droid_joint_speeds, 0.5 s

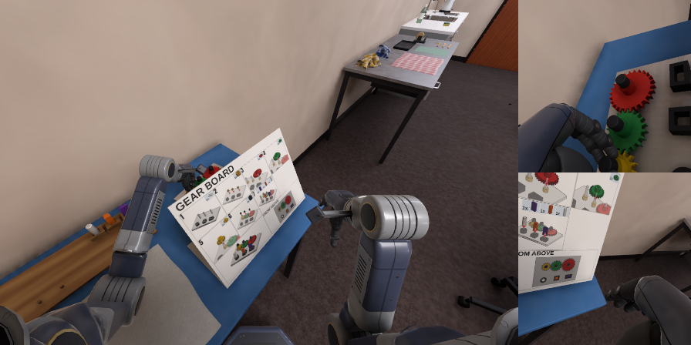R joints -9 17 6 135 -4 -115 0, 387 -182 1010, 0 0 -100, 100 0 0, 96, tips 15 -12 123, 21 106 124, 4 106 125, -13 107 122, -28 104 102. L joints 32 36 -36 85 14 -77 11, 591 260 907, -1 1 -100, -100 -8 1, 11, tips 14 -34 125, 24 -58 125, 6 -62 125, -10 -43 56, -22 -42 51. Torso joints 615. Base. Head 0 46. Camera 114 1 1477, 70 0 -72, 0 -100 0

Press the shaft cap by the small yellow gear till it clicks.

[0.00, 0.00, 0.00, 0.00, 0.00, 0.00, 0.00, 0.00, 0.000, 0.000, 0.000, 0.000, 0.000, 0.000, 0.000, 0.000, 0.000, 0.000, 0.000, 0.000, 0.000, 0.000, 0.000, 0.00, -0.02, 0.00, -0.02, -0.01, 0.03, -0.01, 1.00, 0.004, -0.024, -0.010, -0.003, 0.010, -0.004, -0.001, 0.011, -0.005, 0.000, 0.000, 0.000, 0.000, 0.000, 0.000, 0.000, 0.000, 0.000, 0.000, 0.00, 0.00]
